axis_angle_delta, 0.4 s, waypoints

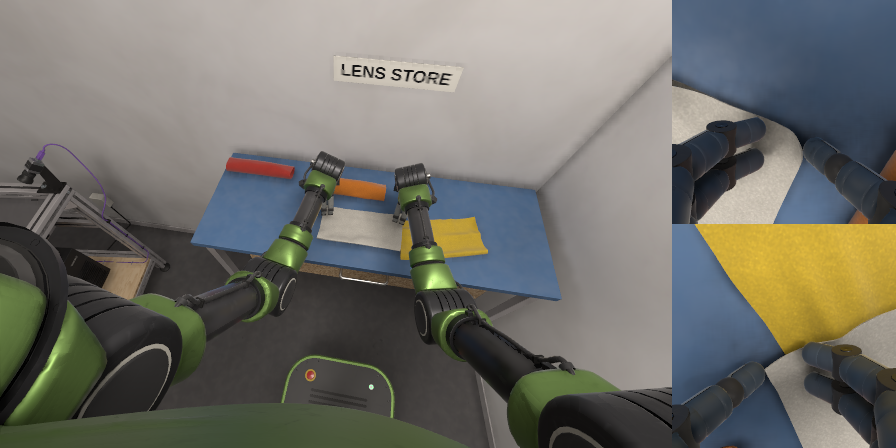R 645 -118 870, -11 0 -99, -96 26 11, 25, tips 0 -22 145, 12 21 146, -12 21 147. L 639 137 865, -15 0 -99, 95 26 -15, 25, tips 0 22 146, 12 -21 147, -12 -21 147. Base. Camera 102 11 1670, 51 9 -86, 17 -99 0

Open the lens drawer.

right position: 0.1 0.0 0.0; rotation: 0.33 -0.94 0.01 0.6; gripper: 2.5; thumb: 0.0 0.0 0.0; index: 0.0 0.0 0.0; middle: 0.0 0.0 0.0
left position: 0.1 0.1 0.0; rotation: 0.08 -1.00 0.01 0.8; gripper: 2.6; thumb: 0.0 0.0 0.0; index: 0.0 0.0 0.0
base: 0.0 0.0 0.0
